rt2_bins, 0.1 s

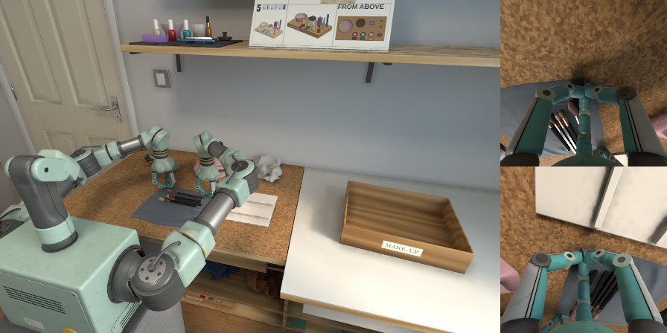R 583 -105 11, 0 0 -100, -97 26 0, 0, tips 0 -10 140, 6 4 138, -5 3 138. L 590 99 11, 0 0 -100, 97 25 0, 0, tips 0 9 140, 5 -2 138, -6 -1 138. Base. Camera -306 -514 666, 85 22 -47, 26 -97 1

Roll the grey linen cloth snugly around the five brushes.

0 128 129 128 128 128 128 255 128 128 129 128 128 129 126 129 130 128 127 128 128 128 128 255 128 130 130 130 127 131 125 126 131 128 128 128
